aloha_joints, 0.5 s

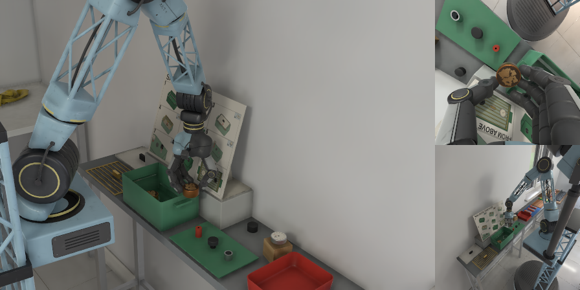R joints 30 23 44 134 -29 33 -95, 499 69 155, -1 0 -100, -67 74 0, 35, tips 0 -29 175, 30 30 179, 0 30 179, -30 17 176. Torso joints 561. Camera -201 -1145 929, 49 76 -42, 85 -53 3
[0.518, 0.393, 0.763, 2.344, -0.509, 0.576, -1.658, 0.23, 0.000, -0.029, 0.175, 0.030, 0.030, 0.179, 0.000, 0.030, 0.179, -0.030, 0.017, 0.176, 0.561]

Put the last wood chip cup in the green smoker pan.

[0.273, 0.426, 0.746, 2.335, -0.546, 0.566, -1.436, 0.14, 0.000, -0.012, 0.169, 0.030, 0.016, 0.175, 0.000, 0.016, 0.175, -0.030, 0.017, 0.176, 0.561]
